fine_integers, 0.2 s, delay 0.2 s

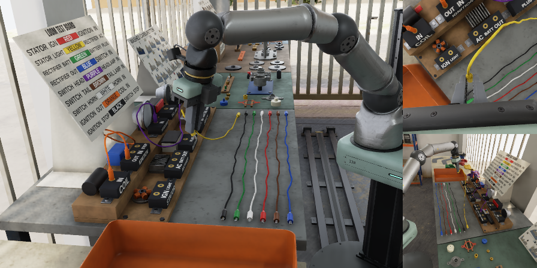R 702 -118 186, 3 -22 -97, -99 -13 0, 10. Base. Camera 1241 560 527, -59 -71 -39, -75 65 -5
70173,-11826,18643,22387,-19670,2532,1004,0,0,0

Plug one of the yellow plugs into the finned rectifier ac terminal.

70273,-15298,18764,23917,-16224,4740,0,-6,-9,-2
